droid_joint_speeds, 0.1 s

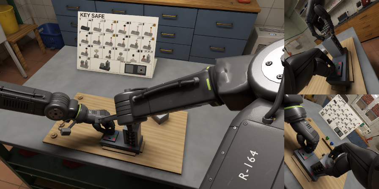R joints 126 25 -128 127 61 -53 99, 450 -41 140, -1 -1 -100, 97 25 -1, 31, tips 13 18 104, 21 61 105, 5 62 105, -8 35 48, -18 34 44. L joints 95 47 -120 115 86 -11 7, 452 42 58, -2 -32 -95, -48 84 -27, 0, tips 12 -40 101, 14 -48 105, 5 -37 58, -8 -34 51, -18 -34 46. Torso joints 723. Base. Camera 82 -174 638, 70 18 -69, 24 -97 -1

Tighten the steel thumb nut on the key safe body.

[0.00, 0.24, -0.17, -0.43, 1.77, 1.19, -3.44, 0.58, 0.000, 0.000, 0.000, -0.010, -0.002, 0.000, 0.000, -0.012, 0.008, 0.000, 0.000, 0.000, 0.000, 0.000, 0.000, 0.01, 0.01, 0.00, 0.01, 0.03, -0.01, -0.03, 1.00, 0.000, 0.000, 0.000, 0.000, 0.000, 0.000, 0.000, 0.000, 0.000, 0.000, 0.000, 0.000, 0.000, 0.000, 0.000, -0.005, 0.000, 0.000, 0.00]
